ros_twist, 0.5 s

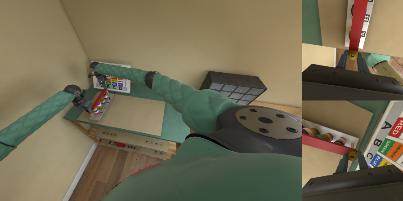R 981 -13 958, 0 0 -100, 99 -14 0, 28. L 765 166 958, -1 0 -100, -71 -71 0, 28. Base. Camera 134 -34 1618, 56 -32 -77, -50 -87 1

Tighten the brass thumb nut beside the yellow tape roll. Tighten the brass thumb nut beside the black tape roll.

right_twist: {linear: {x: 0.001, y: 0.001, z: 0.000}, angular: {x: 0.00, y: -0.01, z: -1.92}}
right_gripper: {position: 0.017}
left_twist: {linear: {x: -0.003, y: -0.003, z: 0.000}, angular: {x: 0.01, y: -0.01, z: -2.02}}
left_gripper: {position: 0.017}
cmd_vel: {linear: {x: 0.000, y: 0.000}, angular: {z: 0.000}}
